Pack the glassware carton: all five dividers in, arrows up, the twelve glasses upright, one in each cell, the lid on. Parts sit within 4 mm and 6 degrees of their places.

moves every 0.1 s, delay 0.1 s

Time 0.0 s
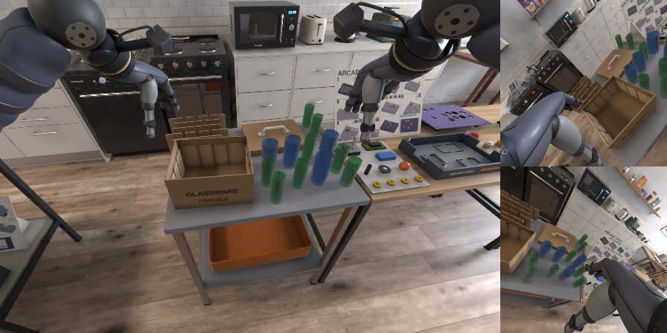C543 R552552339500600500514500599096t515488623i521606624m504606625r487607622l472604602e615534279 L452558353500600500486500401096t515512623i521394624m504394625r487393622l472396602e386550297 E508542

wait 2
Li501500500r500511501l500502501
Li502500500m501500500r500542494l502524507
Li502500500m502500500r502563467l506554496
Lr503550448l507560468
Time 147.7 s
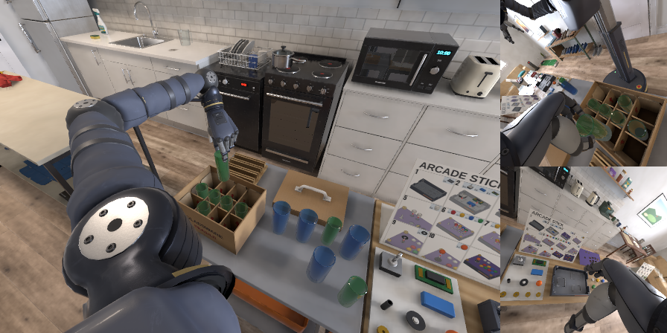C543 R613551242500600500581500559096t515488623i521606624m504606625r487607622l472604602e613538157 L477606381500600500451500587023t515479624i515428625m507455563r490458556l478459551e422556342 E554542

hold
hold
Lt500485497r500499499
hold
hold
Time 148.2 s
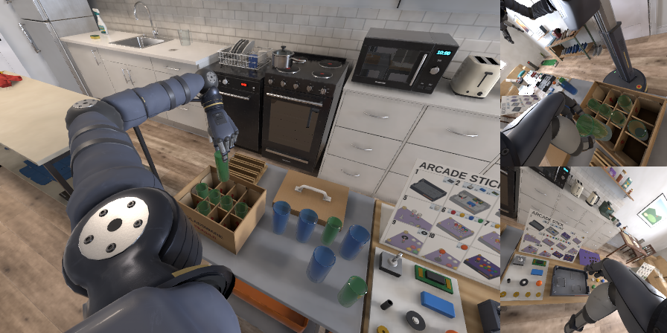C543 R613551242500600500581500559096t515488623i521606624m504606625r487607622l472604602e613538157 L477606380500600500451500587023t515479624i515428625m507455563r490457556l478459551e422556342 E554542

L501499499
hold
hold
hold
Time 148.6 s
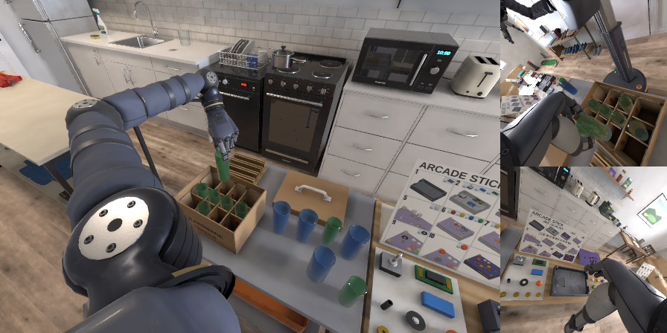C543 R613551242500600500581500559096t515488623i521606624m504606625r487607622l472604602e613538157 L477606380500600500451500587023t514479624i515428625m507455563r490457556l478459551e422556342 E554542

L500509500
L500519499
L500525499
L500526500
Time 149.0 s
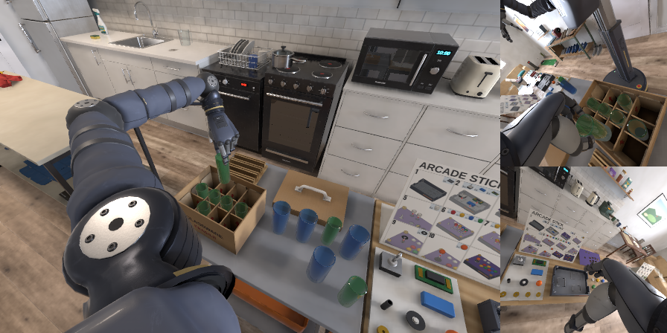C543 R613551242500600500581500559096t515488623i521606624m504606625r487607622l472604602e613538157 L477610380500600500451500587023t514479624i515428625m507455563r490457556l478459551e422556342 E554542

L500528500
L500529500
L500531500
L500532500
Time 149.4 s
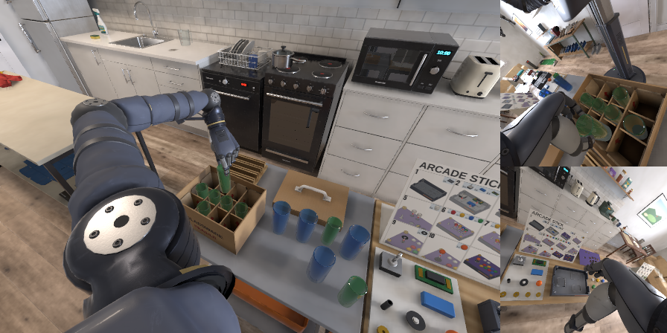C543 R613551242500600500581500559096t515488623i521606624m504606625r487607622l472604602e613538157 L477623380500600500451500587023t514479624i515428625m507455563r490457556l478459551e424556343 E554542

L500528500
L499522499
L500519499
L500517500
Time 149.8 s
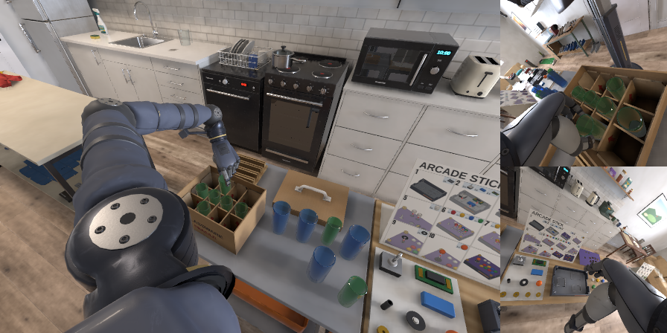C543 R613551242500600500581500559096t515488623i521606624m504606625r487607622l472604602e613538156 L477635380500600500451500587023t514479624i515428625m507455563r490457556l478459551e427557345 E554542

L500511500
L500505500
hold
hold
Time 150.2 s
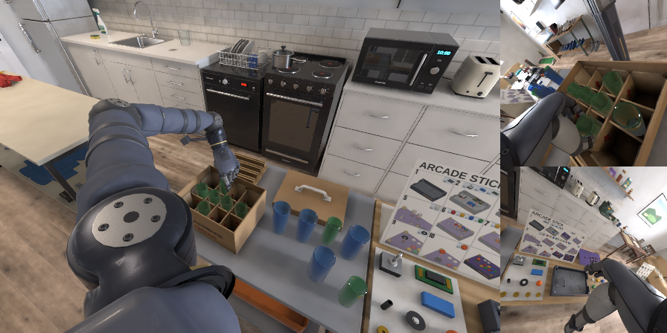C543 R613551242500600500581500559096t515488623i521606624m504606625r487607622l472604602e613538157 L477641380500600500451500587023t514479624i515428625m507455563r490457556l478459551e429557346 E554542

Lt501489498i501511498
L500500500t500496499i500504499
Lt500501500i500499500
Lt500502500i500498500
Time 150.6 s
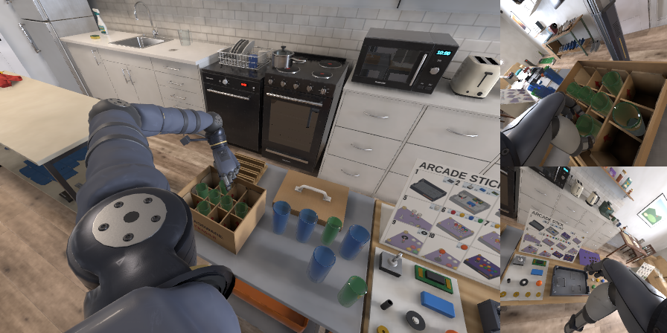C543 R613551242500600500581500559096t515488623i521606624m504606625r487607622l472604602e613538157 L477641380500600500451500587024t514480624i514427625m507455563r490457556l478459551e429557347 E554542

Lt500503500i500497500
Lt500503500i500497500
Lm500500501r500500501
Lt501501500i501499500m500501505r500501502l501502503
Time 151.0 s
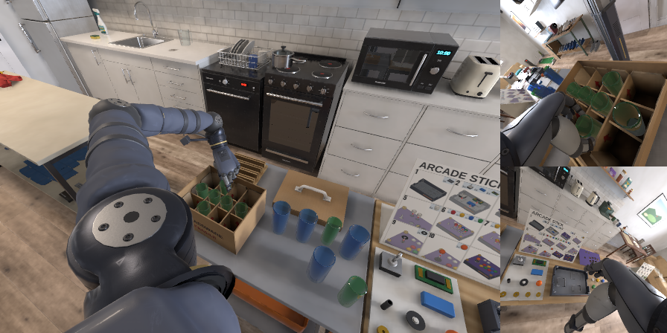C543 R613551242500600500581500559096t515488623i521606624m504606625r487607622l472604602e613538157 L477641380500600500451500587029t514483624i514424625m507455563r490457556l478459551e429557347 E554542

L500498500t501500500m500502507r500502506l500502505
L500488500m500501507r500501504l500501503
L501476500m500500506r500503504l500501505
L504463500r500502504
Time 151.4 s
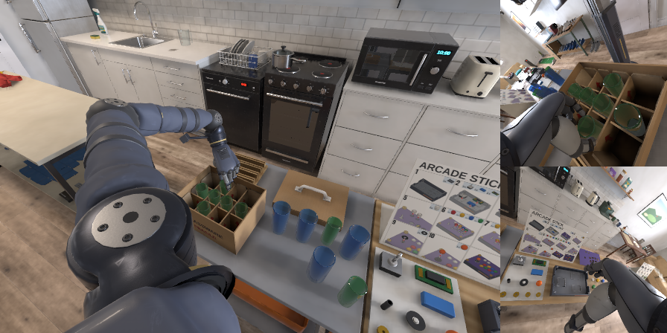C543 R613551242500600500581500559096t515488623i521606624m504606625r487607622l472604602e613538156 L477637380500600500451500587029t515484624i515423625m507457571r490459561l478460555e428557346 E554542

L509457500500498500500l501500504
L525467502500492500500m500500501
L541482505499487500500r500499501
L551493507499485500500r500499501
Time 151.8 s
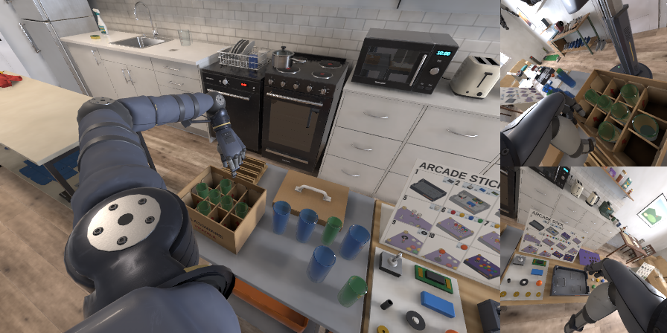C542 R613551242500600500581500559096t515488623i521606624m504606625r487607622l472604602e614538157 L487622382500600500442500582029t515484624i515423625m506457574r490460565l479461559e428556346 E554542

L553498507500484500500r500499501
L553500505500483500500e523498513
L552500503500482500500e523497512
L551500500501482500500e521498510
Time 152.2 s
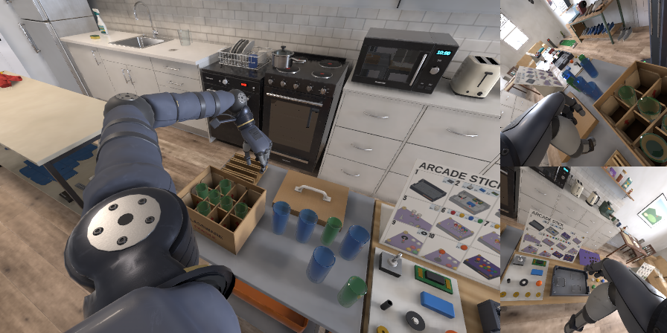C543 R613552242500600500581500559096t515488623i521606624m504606625r487607622l472604602e613538156 L507622383499600499426500567029t515484624i515423625m506457574r490460566l479461560e436556350 E554542

L550500496501482499500e518499508
L548500491501482499500e515499507
L545500487501482499500e513498505
L542500481500482499500e510498504
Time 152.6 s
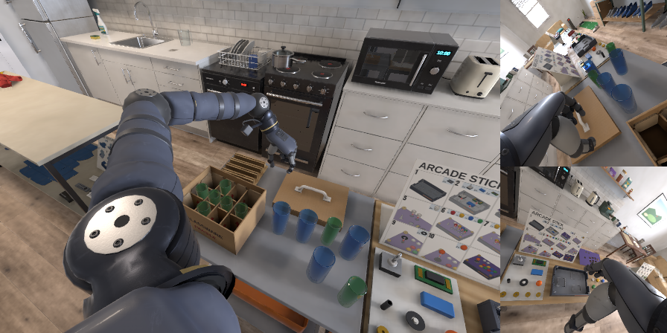C543 R613551242500600500581500559096t515488623i521606624m504606625r487607622l472604602e613538156 L529621381499600500411500545029t515484624i515423625m506457574r490460566l479461560e444555353 E554542

L539500476500482500500e510496503
Re499499499 L536500471501482500500e509494503
L534500468501482499500e511494503
L531500463500482499500e513494503
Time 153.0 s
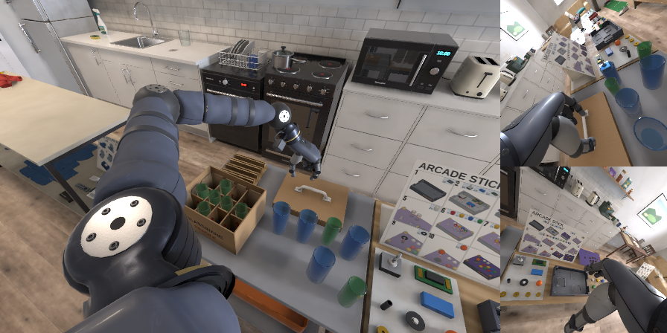C543 R613551242500600500581500559096t515488623i521606624m504606625r487607622l472604602e613537156 L545621371499600500402499520029t515484624i515423625m506457574r490460566l479461560e449553355 E554542

L529500459500482499500e515489503
L527500457500482500500e519494504
L525500457500482500500e524502504
L524504460500483500500
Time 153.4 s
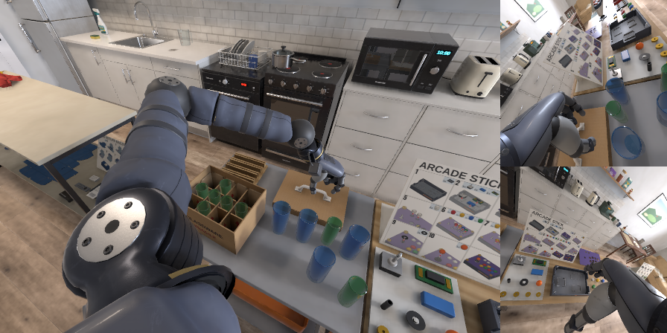C543 R613551242500600500581500559096t515488623i521606624m504606625r487607622l472604602e613537156 L558621353499600500400499494029t515484624i515423625m506457574r490460566l479461560e456550357 E554542

L521508464500484499500
L514515476500489499500
L506520489
L501516498
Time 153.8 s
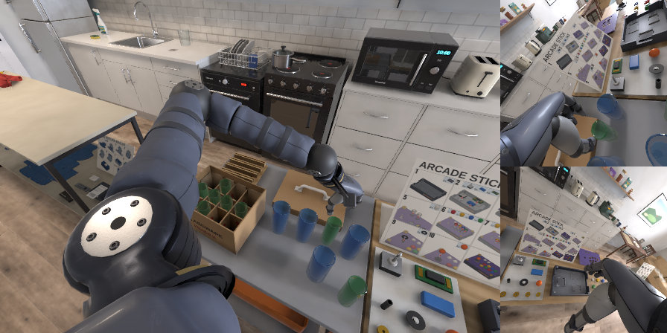C543 R613551242500600500581500559096t515488623i521606624m504606625r487607622l472604602e613537157 L565627340500600500403500475029t515484624i515423625m506457574r490460566l479461560e469553358 E554542

L500508500500499500500
hold
L500500500
hold
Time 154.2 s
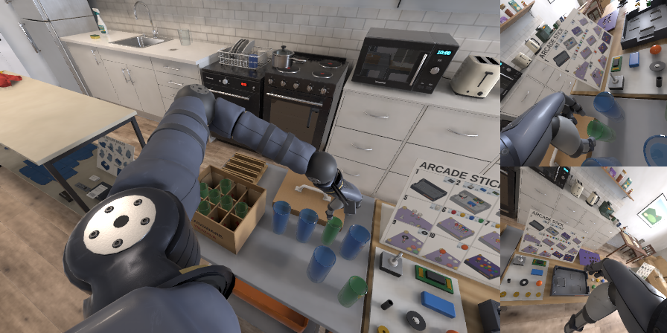C543 R613551242500600500581500559096t515488623i521606624m504606625r487607622l472604602e613537156 L566629339500600500403500474029t515484624i515423625m506457574r490460566l479461560e470554358 E554542

hold
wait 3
L500500501
hold
hold
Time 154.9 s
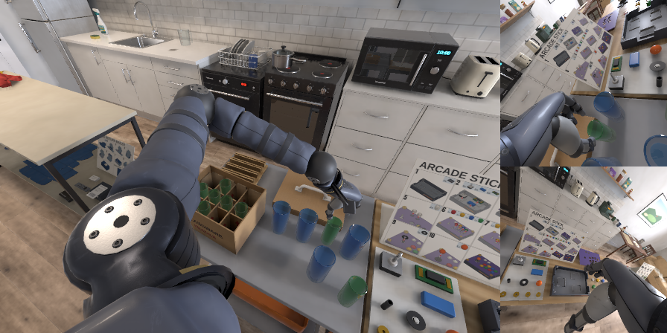C543 R613551242500600500581500559096t515488623i521606624m504606625r487607622l472604602e613537156 L565629340500600500403500474029t515484624i515423625m506457574r490460566l479461560e469554358 E554542

hold
L499510500t500503500i500497500
L499521500
L500526500
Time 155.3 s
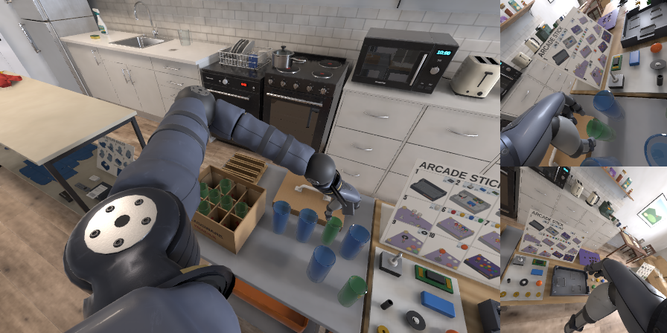C543 R613551242500600500581500559096t515488623i521606624m504606625r487607622l472604602e613537157 L565632340500600500403500474031t515485624i515422625m506457574r490460566l479461560e470555358 E554542

L500524500
L500517500
L500508500e502502500
L500502500e503497500
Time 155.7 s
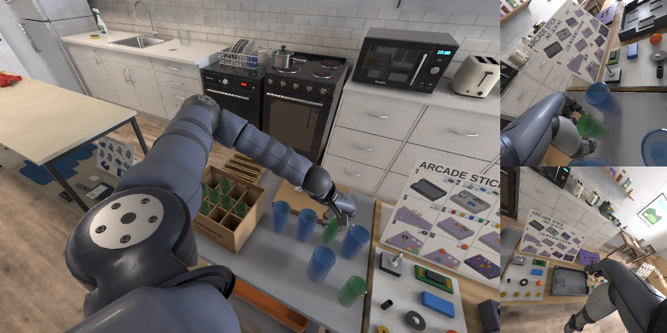C543 R613551242500600500581500559096t515488623i521606624m504606625r487607622l472604602e613537156 L565641340500600500403500474033t515486624i515420625m506457574r490460566l479461560e471560358 E554542

Le501499500
hold
hold
Lt501495500i500504500
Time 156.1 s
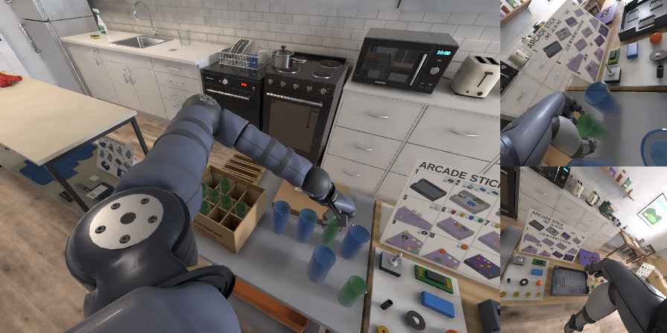C543 R613551242500600500581500559096t515488623i521606624m504606625r487607622l472604602e613537156 L565641340500600500403500474033t515486624i515420625m506457574r490460566l479461560e472560358 E554542

Lt501494500i500505500
Lt500495500i500505500
Lt500496500i500505500
Lt500497500i500505500
Lt500501500i500501500
